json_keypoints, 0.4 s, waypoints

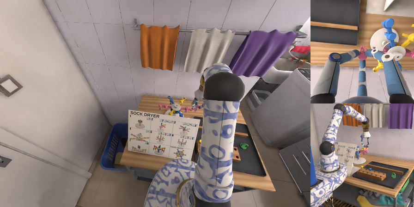R 566 -34 210, -1 -1 -100, 44 90 -1, 18, tips 0 -17 146, 15 9 146, -15 9 146. Base. Camera 18 165 797, 66 11 -74, 17 -99 0
{"arm": {"points": [566.3, -33.0, 329.7, 557.1, -51.2, 209.9, 574.0, -16.6, 209.5], "thumb": [0.0, -17.0, 146.0], "index": [15.1, 8.6, 145.9], "middle": [-14.9, 9.0, 146.2]}, "base": [0.0, 0.0, 0.000]}

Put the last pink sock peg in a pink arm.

{"arm": {"points": [593.9, -19.7, 325.7, 589.0, -30.8, 205.7, 599.5, -9.3, 205.7], "thumb": [0.0, -7.6, 141.6], "index": [3.7, 2.6, 140.1], "middle": [-2.6, 1.4, 139.8]}, "base": [0.0, -0.3, 0.000]}
